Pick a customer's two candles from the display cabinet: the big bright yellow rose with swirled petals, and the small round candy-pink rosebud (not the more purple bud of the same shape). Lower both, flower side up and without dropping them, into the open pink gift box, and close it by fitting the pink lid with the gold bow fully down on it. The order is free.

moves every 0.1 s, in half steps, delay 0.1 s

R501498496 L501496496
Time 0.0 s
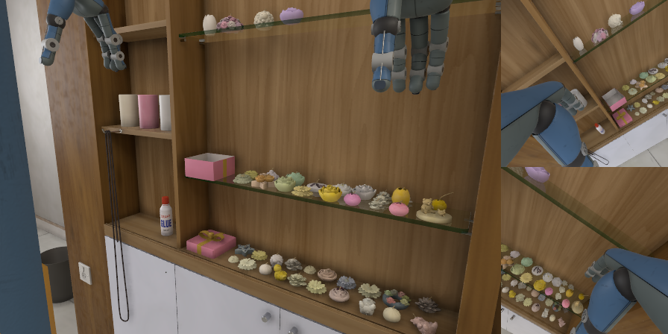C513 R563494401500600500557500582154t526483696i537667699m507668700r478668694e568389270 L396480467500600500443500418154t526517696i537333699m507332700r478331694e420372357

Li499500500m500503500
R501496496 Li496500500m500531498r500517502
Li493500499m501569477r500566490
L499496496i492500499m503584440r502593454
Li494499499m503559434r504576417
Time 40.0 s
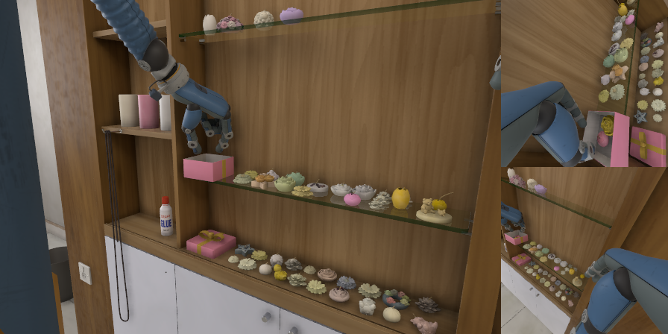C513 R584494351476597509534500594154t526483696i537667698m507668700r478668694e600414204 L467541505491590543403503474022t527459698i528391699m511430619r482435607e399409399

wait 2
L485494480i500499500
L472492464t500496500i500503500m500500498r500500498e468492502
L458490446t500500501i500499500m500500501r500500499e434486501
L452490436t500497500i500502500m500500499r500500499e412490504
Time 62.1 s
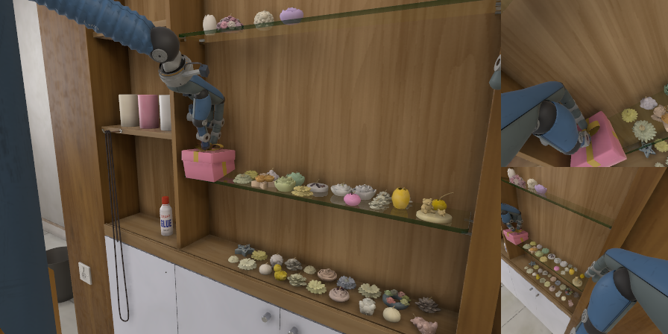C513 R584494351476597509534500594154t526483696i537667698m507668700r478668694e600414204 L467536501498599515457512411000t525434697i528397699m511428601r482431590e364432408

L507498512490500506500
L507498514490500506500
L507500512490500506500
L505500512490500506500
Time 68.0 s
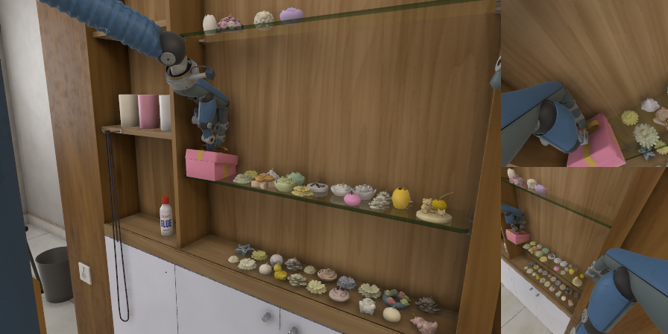C513 R585494351476597509534500594154t526483696i537667698m507668700r478668694e600414204 L470539503498599514456512411000t523428695i527392701m511428601r482431590e369433409

L487528493
L487524493
hold
hold
hold
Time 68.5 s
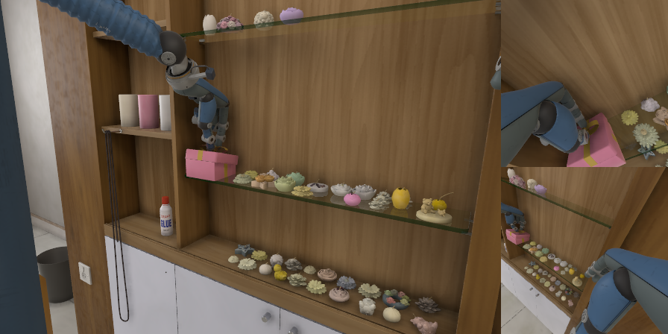C513 R585494350476597509534500594154t526483696i537667698m507668700r478668694e600414204 L470539503498599514456512411000t524428695i528392701m511428601r482431590e369433409

hold
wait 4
L491522496
L490518498
L492514498
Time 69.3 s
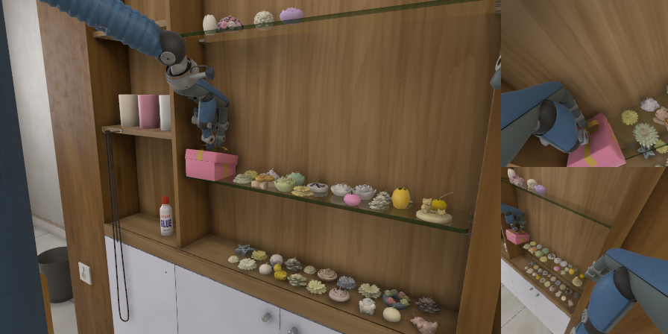C513 R585494350476597509534500594154t526483696i537667698m507668700r478668694e600414204 L470539503498599514456512411000t524428695i528392701m511428601r482431590e369433409

L492510500
L494506500
L494504500
L494504499
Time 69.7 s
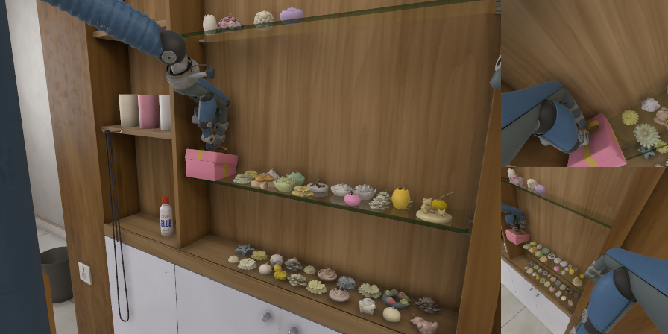C513 R585494350476597509534500594154t526483696i537667698m507668700r478668694e600414204 L470539504498599513456511411000t524430696i528393701m511428601r482431590e369433409

hold
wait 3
L495502497
L496496499
L496492499
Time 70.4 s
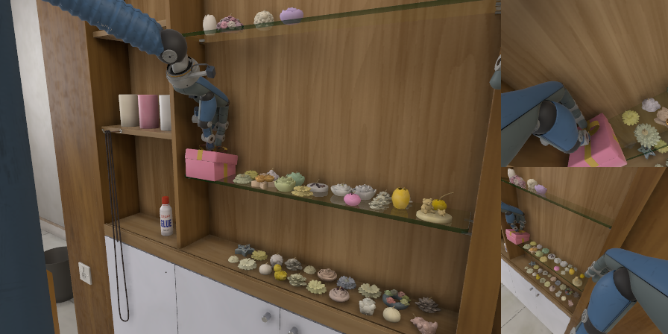C513 R584494351476597509534500594154t526483696i537667698m507668700r478668694e600414204 L469538504497599513456511411000t525431696i528394701m511428601r482431590e369432409

L498490500t502497499i501508498
L498486500
L500484500
L500480500t501492497
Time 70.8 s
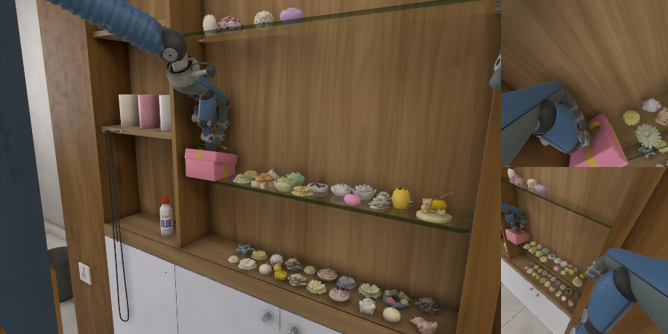C513 R584494351476597509534500594154t526483696i537667698m507668700r478668694e600414204 L469538504497599513456510411000t525433697i528396700m511428601r482431590e369432409

L500482498
hold
hold
hold
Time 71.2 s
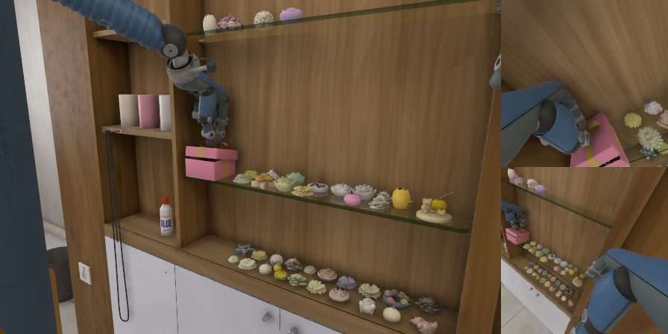C513 R584494351476597509534500594154t526483696i537667698m507668700r478668694e600414203 L470535505497599513456510411000t525433697i528396700m511428601r482431590e369431409

hold
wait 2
L495496495502500499500
L494496492505500497500
L492496490507500496500
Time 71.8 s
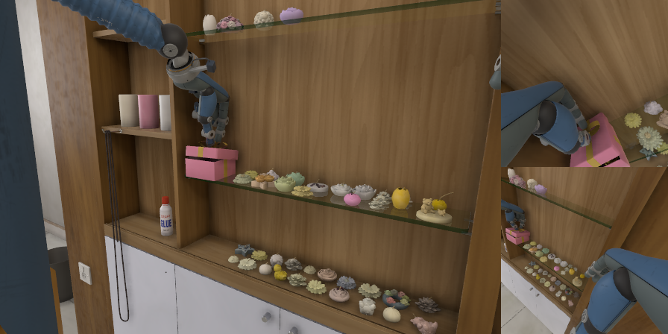C513 R584494351476597509534500594154t526483696i537667698m507668700r478668694e600414203 L469535505498599514456512411000t525433697i528396700m511428601r482431590e369431409

L493496488507500496500
L491496487507500496500
L493496488507502498500
L493496488507502498500
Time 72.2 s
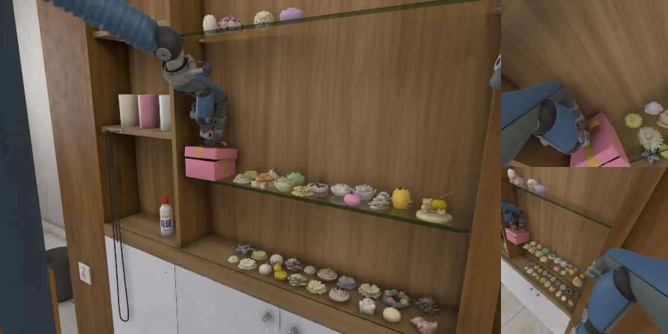C513 R584494351476597509534500594154t526483696i537667698m507668700r478668694e600414203 L469535503500598518456516411000t525433697i528396700m511428601r482431590e366431408

L493496488505502497500
L493496488505500495500
L493496488505500495500
hold
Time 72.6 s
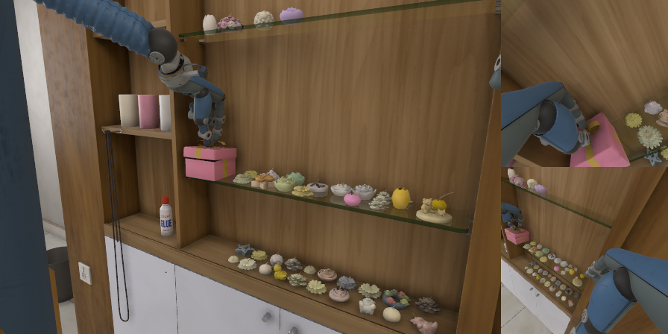C513 R584494351476597509534500594154t526483696i537667698m507668700r478668694e600414204 L468534502502597522456521413000t525433697i528396700m511428601r482431590e361432408

hold
hold
hold
hold
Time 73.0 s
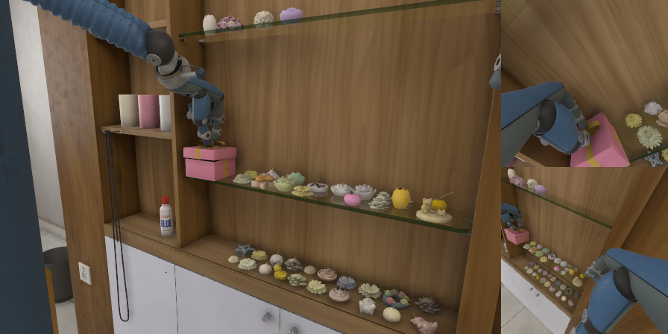C513 R584494351476597509534500594154t526483696i537667698m507668700r478668694e600414204 L468535502503597523456522413000t525433697i528396700m511428601r482431590e360432408

hold
L497498495502502500500
L497500495504502499500
L496502493
L496502493505500497500
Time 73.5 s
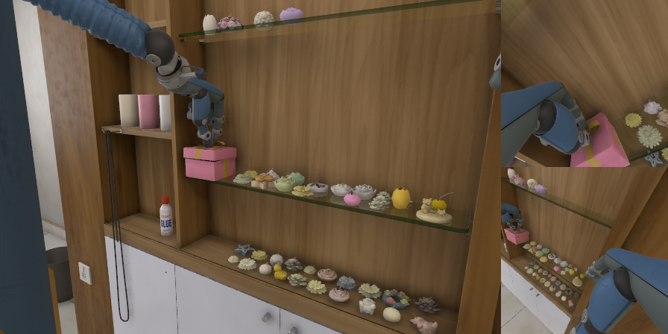C513 R584494351476597509534500594154t526483696i537667698m507668700r478668694e600414204 L467535502503597524456523413000t525433697i528396700m511428601r482431590e359433408

L496502493505500497500
L496504493507500498500
L495504495
L495506495504500499500
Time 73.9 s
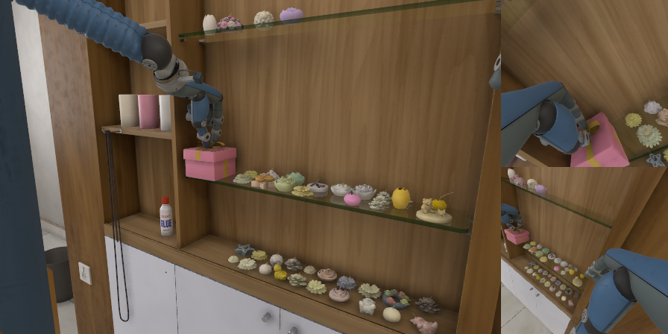C513 R584494351476597509534500594154t526483696i537667698m507668700r478668694e600414204 L467536501505596527456527414000t525433697i528396700m511428601r482431590e357434408

L497504495502500499500
hold
hold
hold
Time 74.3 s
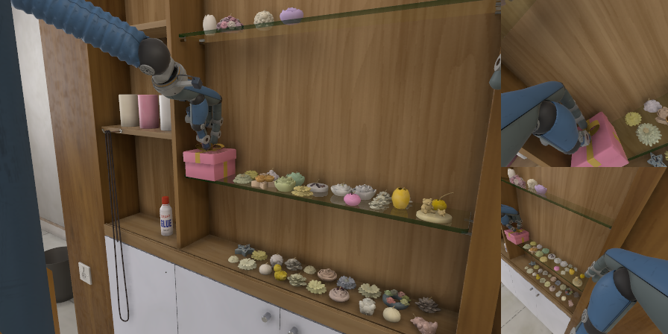C513 R584494351476597509534500594154t526483696i537667698m507668700r478668694e600414204 L467537501505596529456528415000t525433697i528396700m511428601r482431590e357435408

hold
L499500498
L500506500
L500510500
L500512498
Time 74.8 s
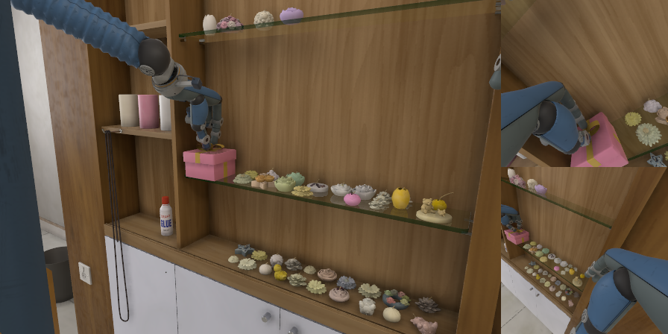C513 R584494351476597509534500594154t526483696i537667698m507668700r478668694e600414204 L467537501505596529456528415000t525433697i528396700m511428601r482431590e357436408

L499512498
L499512496
L497510497
L499508498e513516505
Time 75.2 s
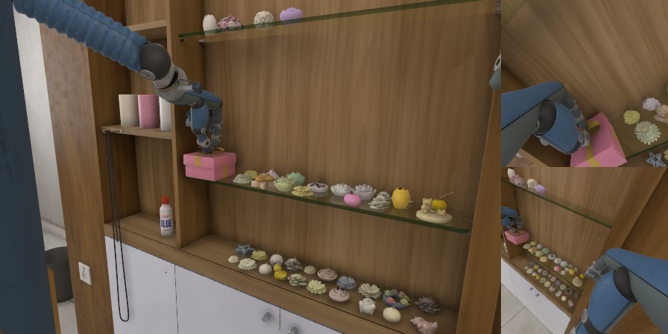C513 R584494351476597509534500594154t526483696i537667698m507668700r478668694e600414204 L467540501505596529456528415000t525433697i528396700m511428601r482431590e358437408

L499506498
L499506498
L499508498
L499508498
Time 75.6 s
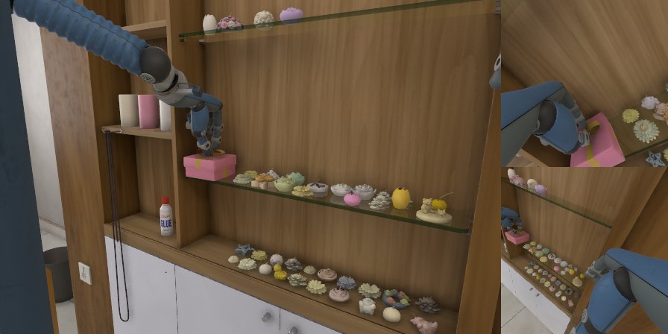C513 R584494351476597509534500594154t526483696i537667698m507668700r478668694e600414204 L467541501505596529456528415000t525433697i528396700m511428601r482431590e358438409

L497508497t500493498
L499496498500500500500
hold
hold
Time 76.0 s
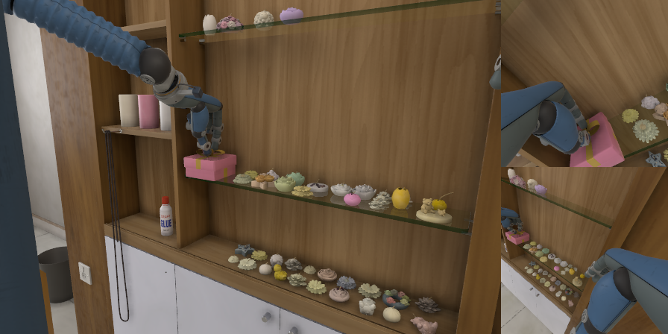C513 R584494351476597509534500594154t526483696i537667698m507668700r478668694e600414204 L467541501506596529456529415000t525433697i528395700m511428601r482431590e358439409

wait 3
L497498497i501506499
Lt500497499i500502499
Lt500501500i500499500
Lt500502500i500498500
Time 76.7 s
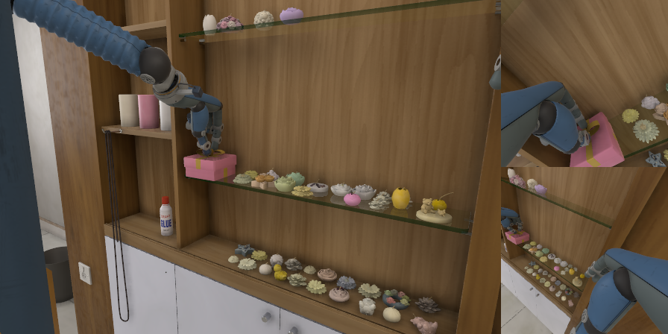C513 R584494351476597509534500594154t526483696i537667698m507668700r478668694e600414204 L467542501505596529456528415000t525433697i528394700m511428601r482431590e358439409

Lt500504500i500498500
Lt500504500i499497500
Lt501520501i499492500m500502507r500502506
Lt501526501i499495500m500503511r500502508
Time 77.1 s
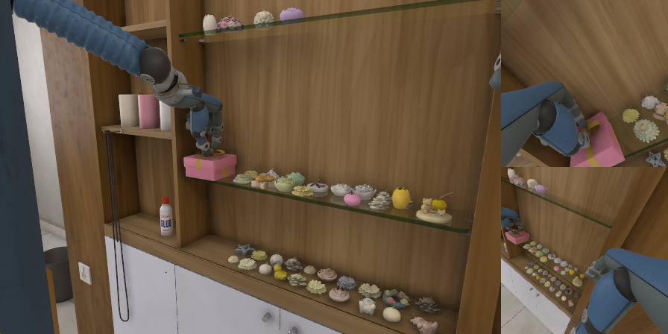C513 R584494351476597509534500594154t526483696i537667698m507668700r478668694e600414204 L467542501505596529456528415000t525436696i527391700m511428601r482431591e357439409

Lt502528501i500499500m500503512r500502508
Lt502524502i501504500m500500505r500501508
Lt502519502i501506500m500500504r500502507
Lt502515502i500505500m500500504r500501506
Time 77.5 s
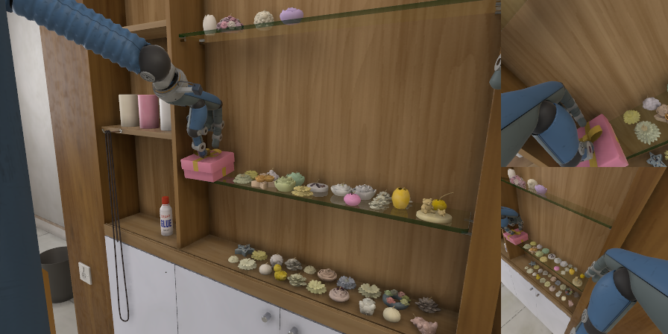C513 R584494350476597509534500594154t526483696i537667698m507668700r478668694e600414204 L467540501505596529456528415024t525460696i528390700m511431613r482435603e358438409

Lt503512502m500500504r500501503
Lt504509503m499499503
Lt504506503m499499503
Lt503504501i501503499
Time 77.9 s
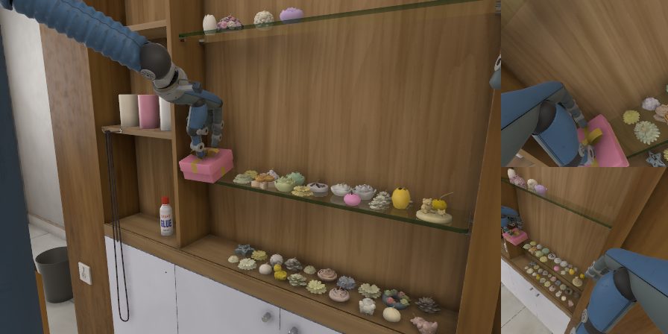C513 R584494350476597509534500594154t526483696i537667698m507668700r478668694e600414204 L467540501505596528456527414028t525465697i528392700m511431617r482435606e358437409

Lt502496500i501506499m500499499r500500498
Lt502492499i501508498m500501495r500500495
Lt502494499i501507498m500501495
Lt501498500i500504499m500500495r500500495
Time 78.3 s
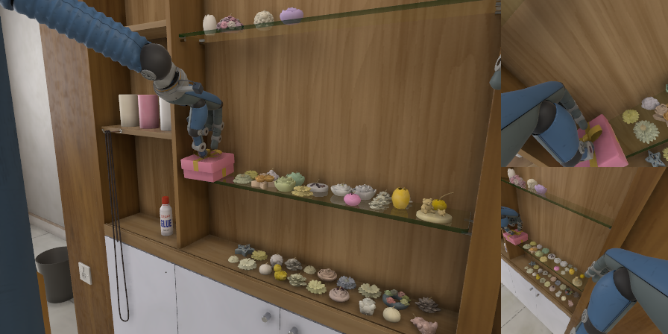C513 R584494351476597509534500594154t526483696i537667698m507668700r478668694e600414204 L467540501505596528456527414013t526454696i529399699m511431615r482435603e358437409

Lm500500495r500500495
Lm500500495r500499495
Lt500505502i498491502m500500504r500500503
L498500500t500507503r500500509
